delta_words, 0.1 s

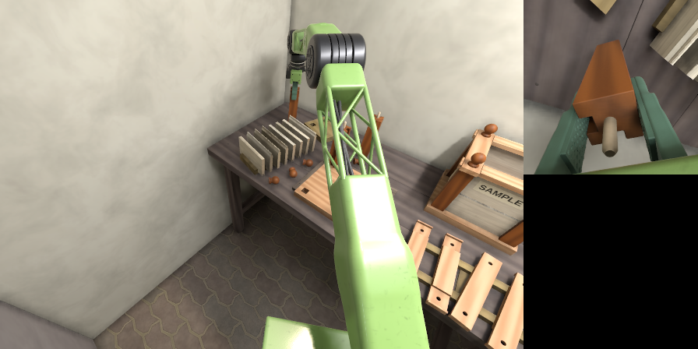R 155 560 1075, 0 100 0, -14 1 -99, 41. Base. Camera 723, 0 71 70, 100 0 0

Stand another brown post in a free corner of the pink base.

R up 6 tipaway 0 close 14 B500500500
